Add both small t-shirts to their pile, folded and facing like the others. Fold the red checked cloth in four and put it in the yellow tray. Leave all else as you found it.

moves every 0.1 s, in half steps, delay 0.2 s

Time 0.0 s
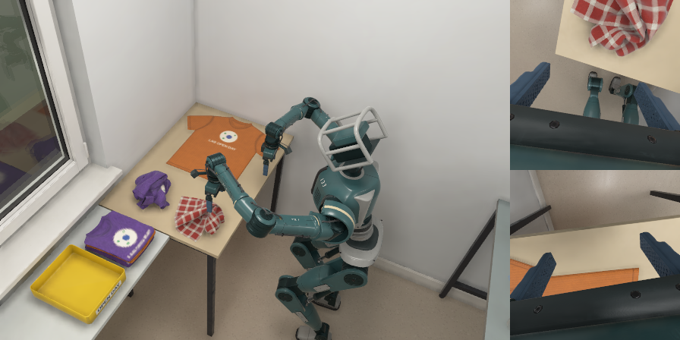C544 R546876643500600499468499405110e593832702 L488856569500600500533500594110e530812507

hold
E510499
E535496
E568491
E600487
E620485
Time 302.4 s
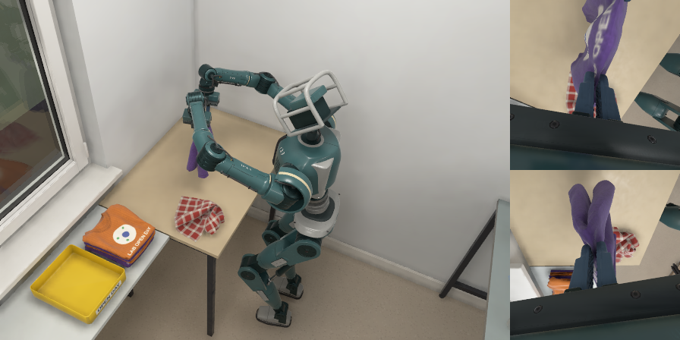C544 R472826660496598478598500482007e535801703 L467826638504597523598500482005e484780553

B491515479
B495508489
B498503495
B498505494
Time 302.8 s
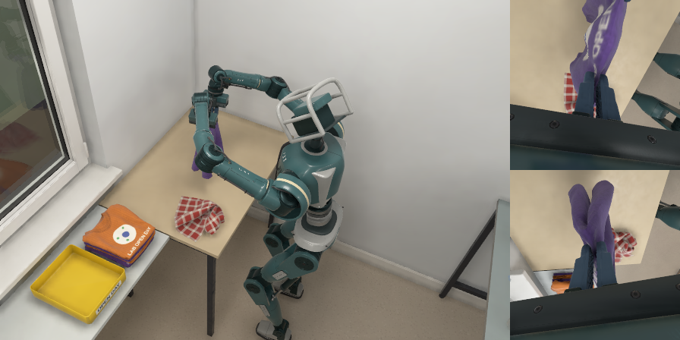C544 R480826659495598479597500474007e548801695 L473826637506597522597500474005e483780551

B497511488
B494517481
B492522474
B491527469
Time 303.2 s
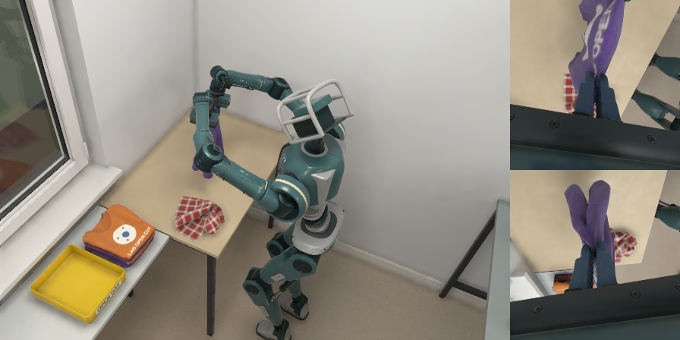C544 R481826659494597479596499472007e551801693 L474826637506597522596500472005e482780550

B491531464
B490534461
L498500499500502500500 B489536459
B489536459
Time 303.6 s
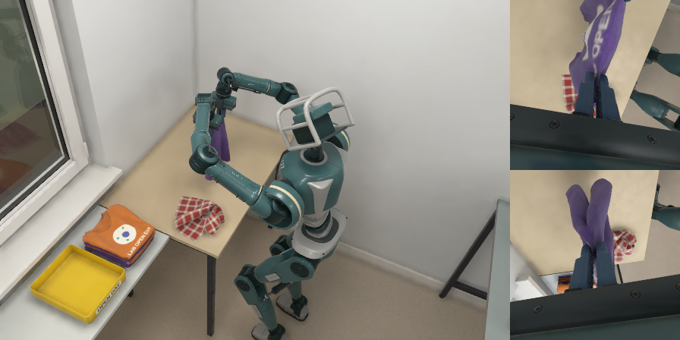C544 R487826657492598479593500464007e559801684 L478826635508597521593500464005e478780548

B489536459
B490535460
B490532463
B491529466
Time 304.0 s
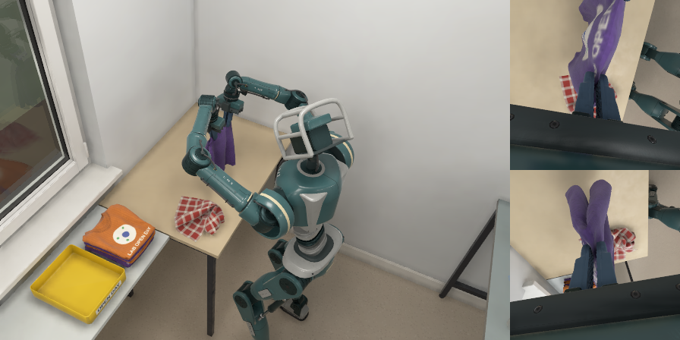C544 R495826652490598480587500451007e570801671 L483826632511597520587500450005e472780546

L502500501 B492525471
B494521476
B495515482
B497509489
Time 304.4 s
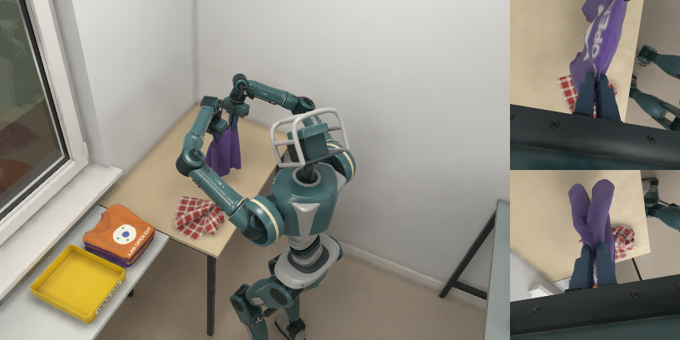C544 R501826648488598482582500443007e577801659 L487826629513597519582500442005e467780545

B499504496
B499504501
B498507504
B496513507
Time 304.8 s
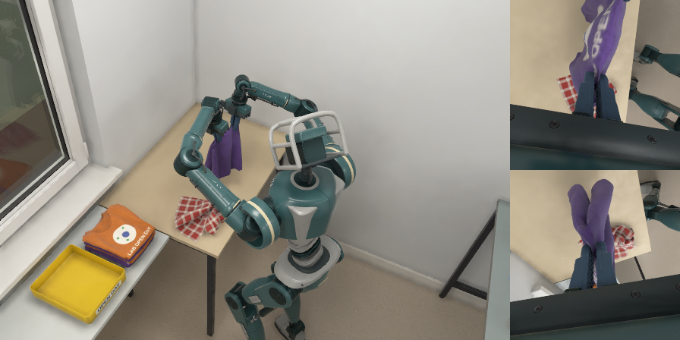C544 R502826646487598482581500441007e579801654 L488826628513597518580500440005e465780545

B494519509
B492525511
B491528514
B490531516
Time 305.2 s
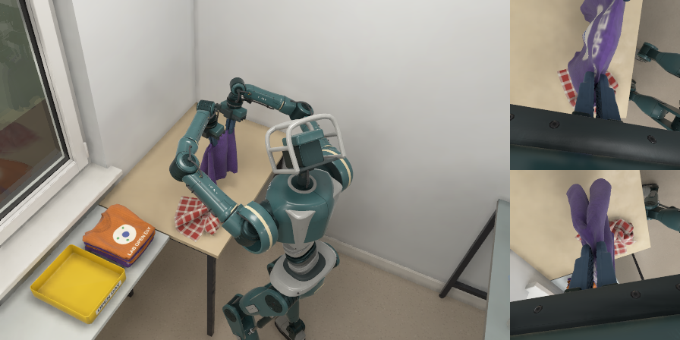C544 R497826641488597482582500442007e574801650 L483826622513597518581500441005e462780538

B489533517
B489535517
B488536518
B488536518
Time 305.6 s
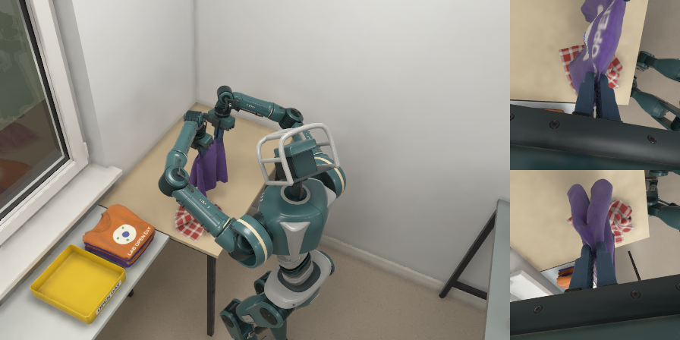C544 R486826625489598481584499446007e562801637 L473826606512597519584500445005e455780521

B489535517
B490533516
B491530515
B492526513
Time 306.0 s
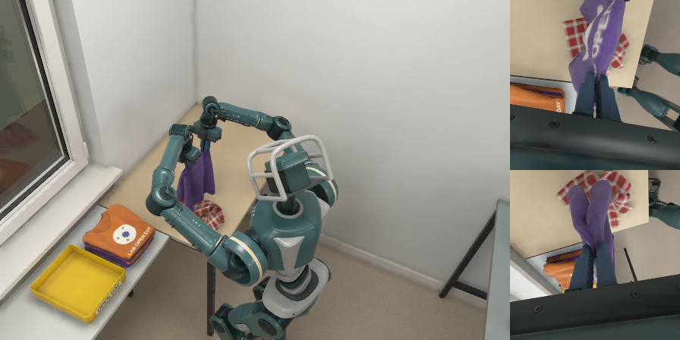C544 R472826603490598481587500451007e549801622 L460826583511597520587500450005e448780500

B493522511
B494517509
B496512506
B498506503
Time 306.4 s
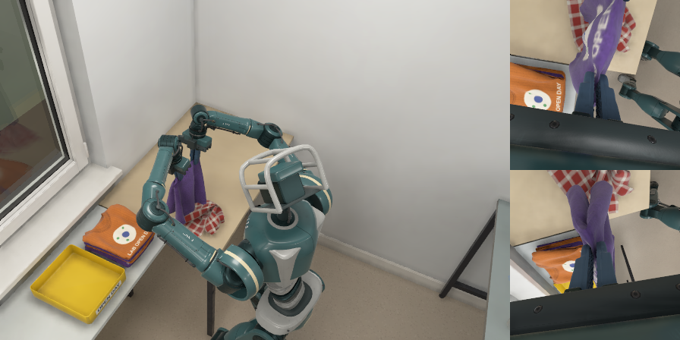C544 R464826589490598480589500454007e539801611 L453826569510597520589500453005e444780484

B500503501
B501506501
B502513501
B503521502
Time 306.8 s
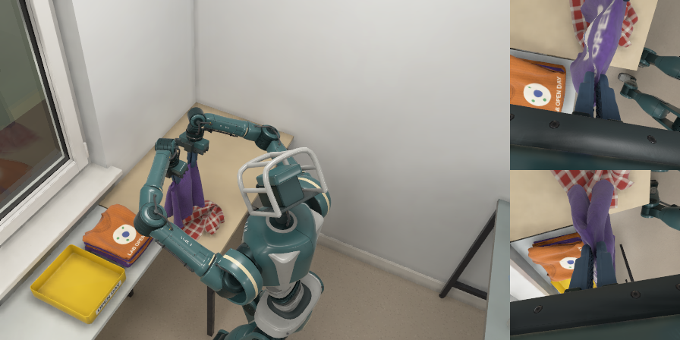C544 R462826586490598480589500455007e536801607 L451826566510597520589500454005e443780479

B504526504
B505530504
B505533504
B505534504
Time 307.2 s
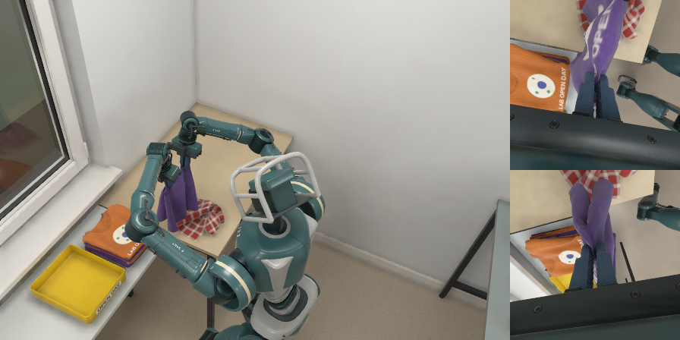C544 R454826579491598480590500456007e530801601 L443826558510597520589500455005e437780473

B505533504
B504530504
B504526504
B503520503
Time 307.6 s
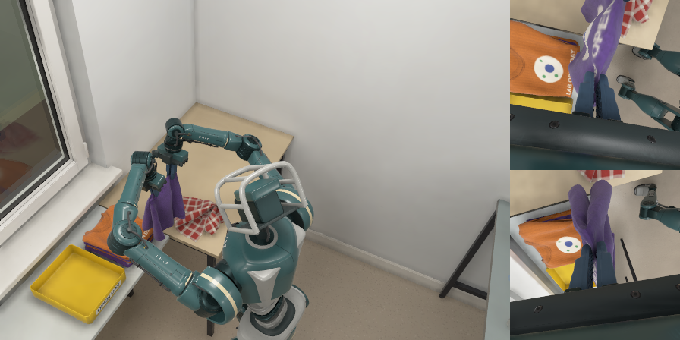C544 R443826567491598480590500457007e518801591 L432826547510597521590500456005e427780462

B502514502
B501507501
B503505500
B510509499
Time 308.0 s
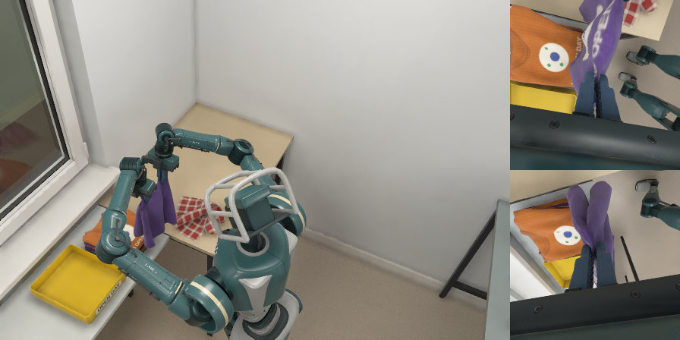C544 R436826561491598480591499458007e511801584 L426826540510597521590500457005e420780454

B520517500
B528524500
B532528500
B532528500
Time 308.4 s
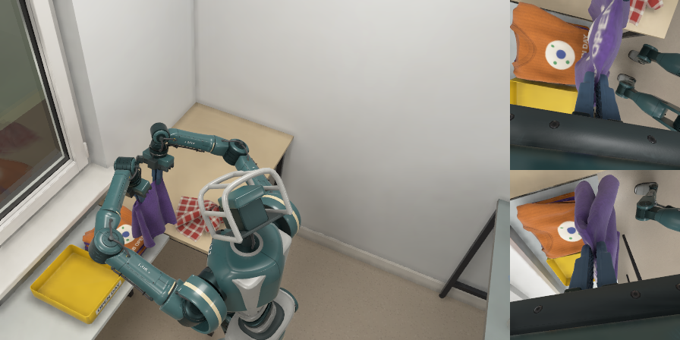C544 R429826560491598480591500458007e505801583 L419826539509597521590501457005e415780453

B528525500
B520518500
B510509500
hold
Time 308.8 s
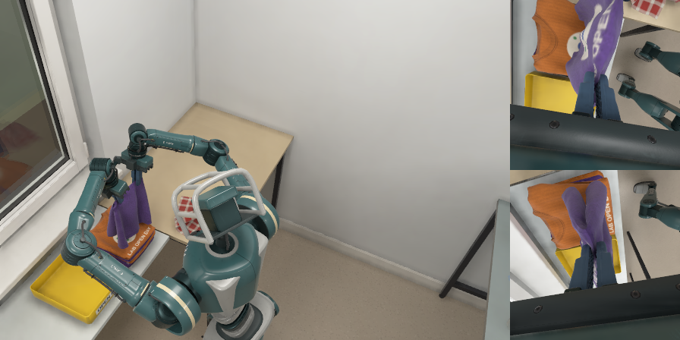C544 R413826558491598480591499458007e487801581 L402826538510597521590500457005e397780451

hold
hold
hold
hold
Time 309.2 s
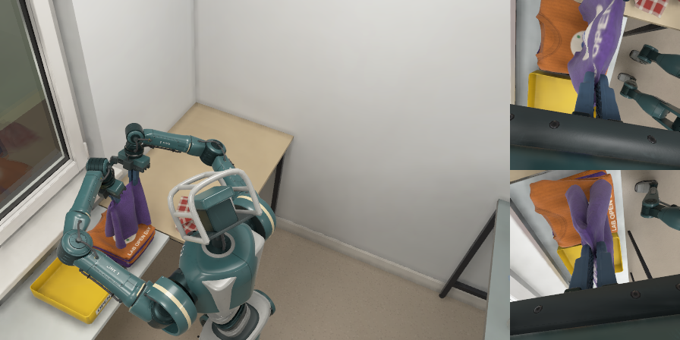C544 R410826558491598480591500458007e484801581 L400826537510597521590500457005e393780451

hold
hold
hold
hold
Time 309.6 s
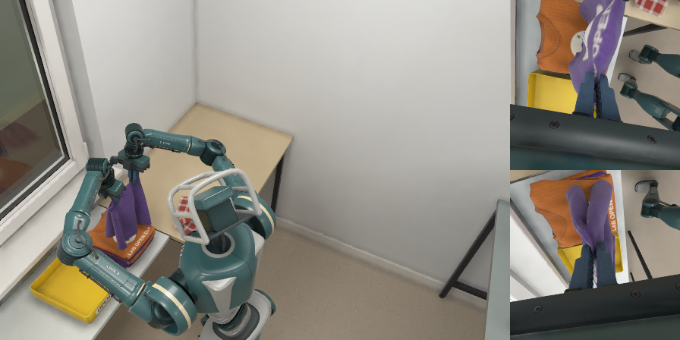C544 R410826558491598480591500458007e484801581 L399826537510597521590500457005e394780451

hold
hold
hold
hold
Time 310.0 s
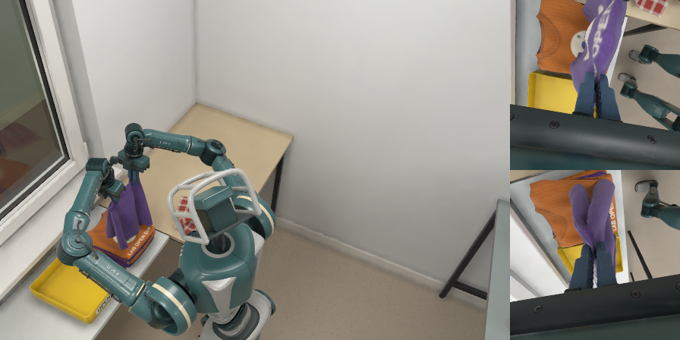C544 R410826558491598480591500458007e484801581 L399826537510597521590500457005e393780451

hold
hold
hold
hold
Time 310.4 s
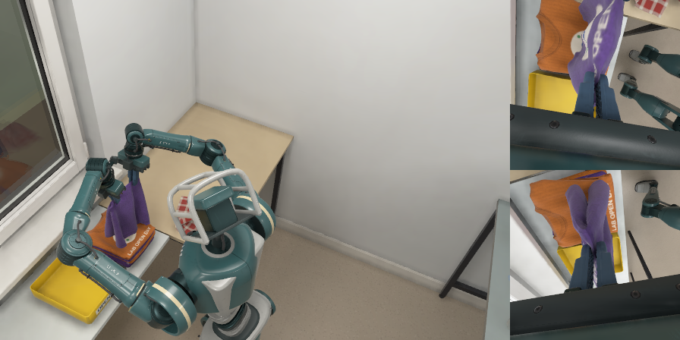C544 R410826558491598480591500458007e484801581 L399826537510597521590500457005e393780451

hold
hold
hold
hold
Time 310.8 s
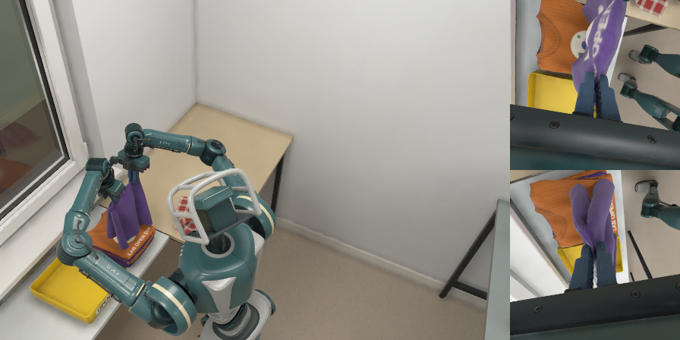C544 R410826558491598480591500458007e484801581 L399826537510597521590500457005e393780451

hold
hold
hold
hold
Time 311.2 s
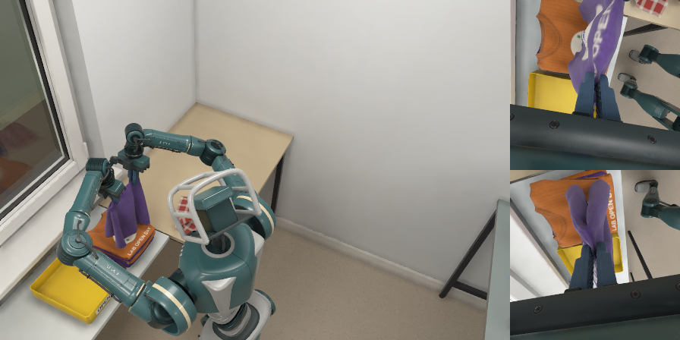C544 R410826558491598480591500458007e484801581 L399826537510597521590500457005e393780451

hold
hold
hold
hold
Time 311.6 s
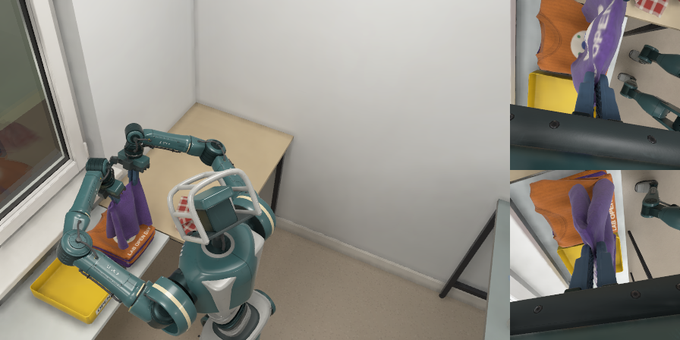C544 R410826558491598480591500458007e484801581 L399826537510597521590500457005e393780451

hold
hold
hold
hold
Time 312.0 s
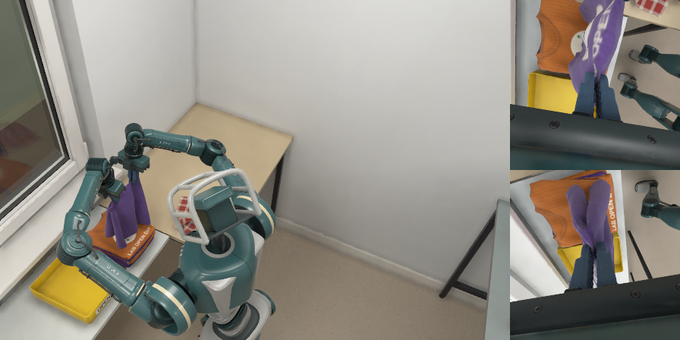C544 R410826558491598480591500458007e484801581 L399826537510597521590500457005e393780451

hold
hold
R474498508502500507500 L475500506502500507500
R448498515507498513500 L449498511507498513500
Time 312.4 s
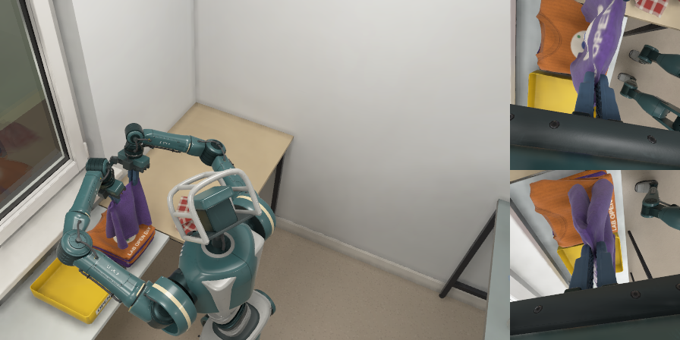C544 R410826558491598480591500458007e484801581 L399826537510597521590500457005e393780451

R438500518508498516500 L436500514508498516500
R439498517508498516500 L438500515508498516500
R441498518508498516500 L444500517508498516500
R443498519509498517500 L445500516507498518500
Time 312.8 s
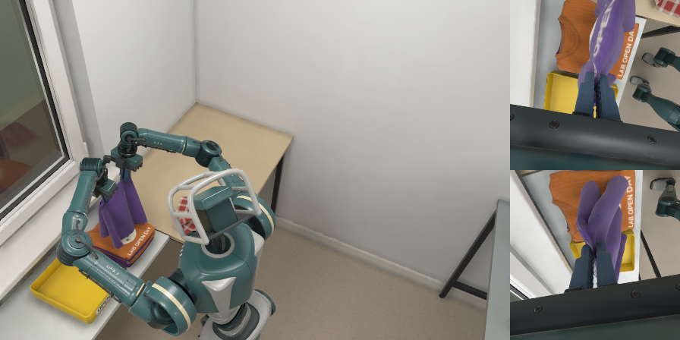C544 R399826561483597484591509459007e480800578 L389826540501597525590510458005e393780451

R444500520509498517500 L443500515508498519500
R447500520508500516500 L447500517509500517500
R446500521508500516500 L445500519508500516500
R443500522508500516500 L446502521506498515500
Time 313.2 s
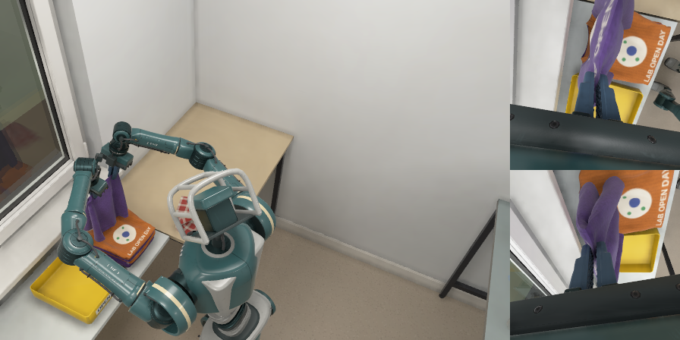C544 R387826565471595489589523461007e474799574 L377826543488595530589524460005e393781452

R442502523506498515500 L443502525506498515500
R442504523507498513500 L442504523507500513500
R446506521507500513500 L446508521507500513500
R453508519506500515500 L451510518507498513500
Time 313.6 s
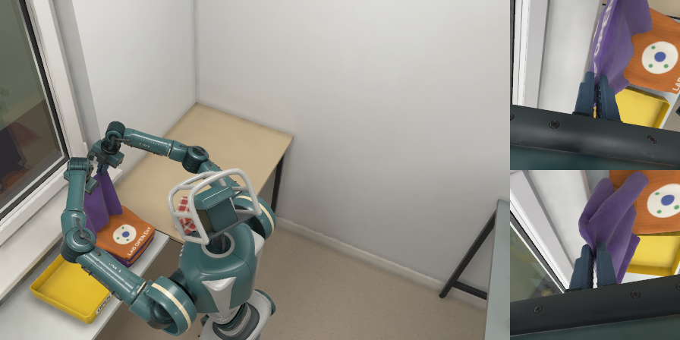C544 R376826569463592493587532463007e468799568 L366826547480592534586533462005e394783456

R466512514507500513500 L466512514507500513500
R477514510506500512500 L480514510506500512500
R486520505 L489520504
R495526504502500504500 L493526502502500504500
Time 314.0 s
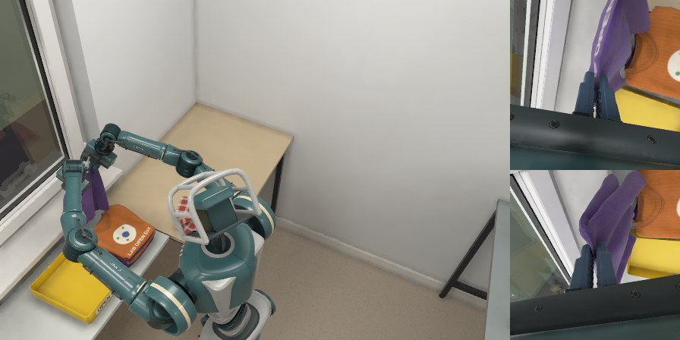C544 R366829573453588498583543465006e463800562 L356829552471587539582544464005e394787458

R496536502 L496536502
R499538502500500503500 L499538502500500503500
R498524499 L500524500
hold
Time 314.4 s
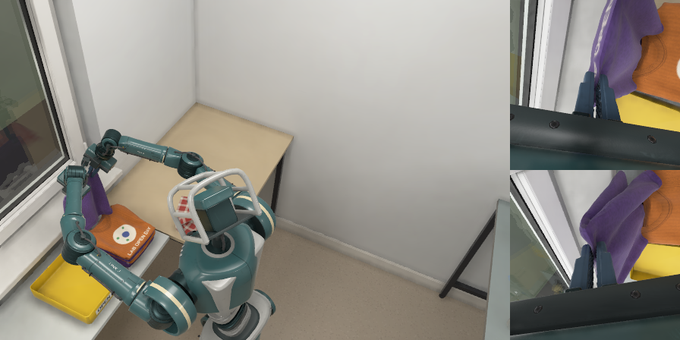C544 R364835574451587499582546466006e464804564 L354835552468586540581547464005e393789458

hold
hold
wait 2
R500500500
hold
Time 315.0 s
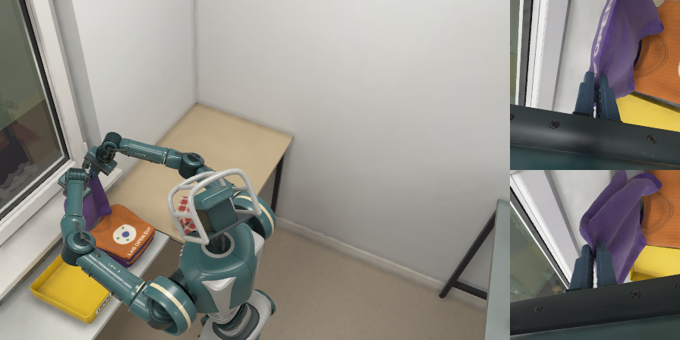C544 R364837574450587499582547466006e465806565 L354837552468586540581547464005e392790458

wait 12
R515500494 L513500493
R528500486 L527500488
R535502484 L534500486
R532502484 L534500486
R531504486 L529502485
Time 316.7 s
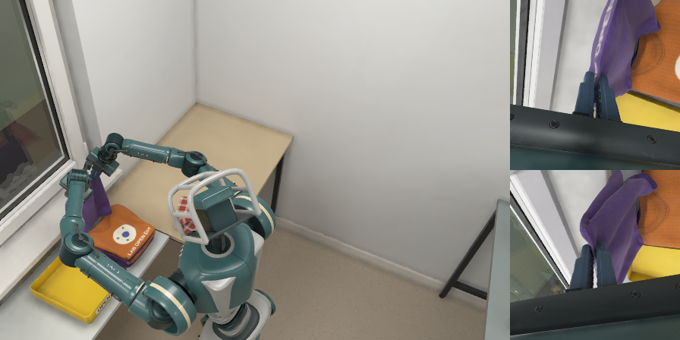C544 R366837573450587499581547466006e468806569 L356838551468586540581547464005e392788455

R531504486 L531502486
R531504486 L531504486
R528504486 L530504488
R528508486 L527508488e501486488
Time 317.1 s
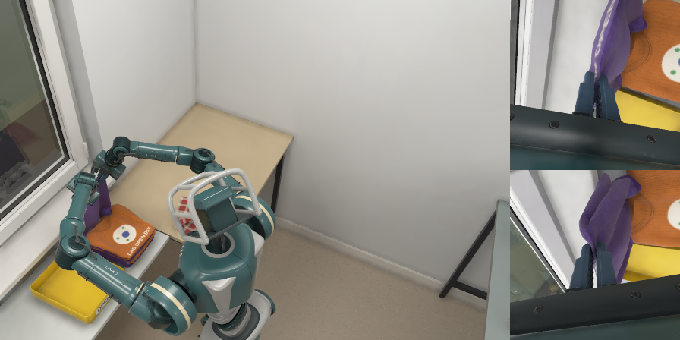C544 R373838570450586499581547466006e475808576 L363838548468586540581547464005e391785451

R528512486 L527512488
R527518488 L527518488
R524522488 L526520489
R524526488 L524524488
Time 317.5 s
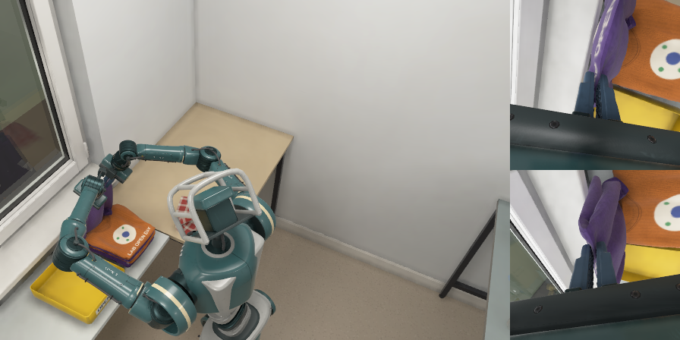C544 R380839567450586499581547466006e481809580 L369839545468586540581547464005e391783448

R523524490 L521526489
R513516493 L513516493
L506506499
hold
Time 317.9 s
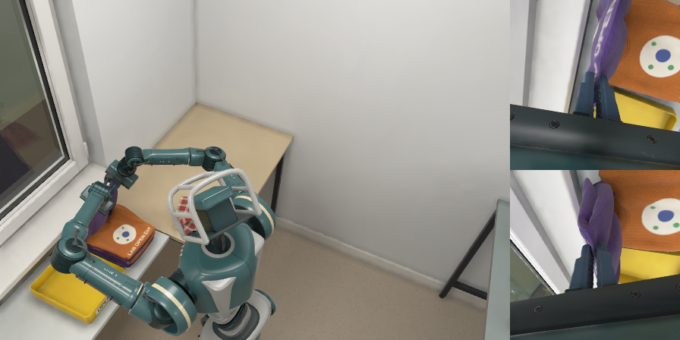C544 R386845564450587499581547466006e485812583 L376845543468586540581547464005e390783446

L500500500
hold
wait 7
R508510496 L510510497
R517520491 L522522494e475558491
